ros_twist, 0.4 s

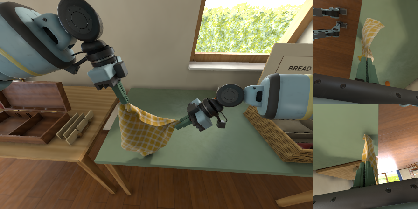R 478 -71 200, 1 68 -73, -100 1 0, 2. L 470 128 334, 0 -23 -97, 100 1 -1, 1. Base. Head 3 39. Camera 192 4 540, 78 4 -63, 5 -100 0

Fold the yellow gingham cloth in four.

right_twist: {linear: {x: -0.034, y: -0.072, z: 0.093}, angular: {x: -0.44, y: 0.00, z: 0.00}}
right_gripper: {position: 0.000}
left_twist: {linear: {x: -0.019, y: -0.002, z: -0.028}, angular: {x: 0.10, y: 0.00, z: 0.00}}
left_gripper: {position: 0.000}
cmd_vel: {linear: {x: 0.000, y: 0.000}, angular: {z: 0.000}}
head: {pan: 0.00, tilt: 0.00}
